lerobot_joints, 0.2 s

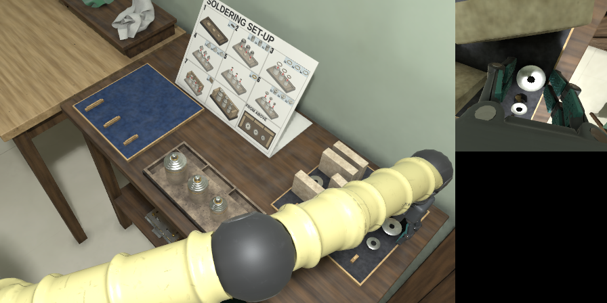R joints 124 43 10 57 -35 -66 -5, 835 -719 41, 0 0 -100, -19 -98 0, 60. Torso joints 505. Camera 199 -687 977, 49 36 -79, 60 -80 0
{"j1.pos": 124.3, "j2.pos": 43.0, "j3.pos": 10.3, "j4.pos": 57.3, "j5.pos": -35.0, "j6.pos": -66.2, "j7.pos": -5.4, "grip.pos": 53, "t1.pos": 505.5}

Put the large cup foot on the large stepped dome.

{"j1.pos": 124.1, "j2.pos": 43.0, "j3.pos": 10.3, "j4.pos": 57.4, "j5.pos": -35.0, "j6.pos": -66.0, "j7.pos": -5.4, "grip.pos": 53, "t1.pos": 505.5}
